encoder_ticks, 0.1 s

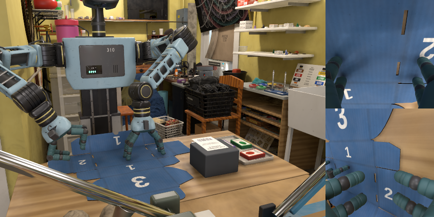R joints 91 46 -108 81 -56 58 -68, 538 -160 949, 0 53 -85, -2 -85 -53, 37, tips 19 -27 111, 19 26 111, -19 27 111, -19 -27 111. L joints 106 16 -130 94 -83 52 162, 490 70 897, 13 0 -99, -1 100 0, 112, tips 19 65 131, 19 -66 131, -19 -64 131, -19 64 131. Torso joints 740. Base. Camera 1384 -198 1290, -91 34 -24, 36 93 -1
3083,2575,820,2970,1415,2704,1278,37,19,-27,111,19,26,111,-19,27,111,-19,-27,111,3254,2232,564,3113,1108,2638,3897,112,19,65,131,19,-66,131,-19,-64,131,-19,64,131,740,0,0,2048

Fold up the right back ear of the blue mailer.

3019,2510,833,2866,1430,2693,1208,38,19,-27,111,19,27,111,-19,27,111,-19,-27,111,3245,2223,554,3110,1092,2628,3906,100,20,58,133,19,-55,134,-19,-64,131,-19,64,131,739,0,0,2048
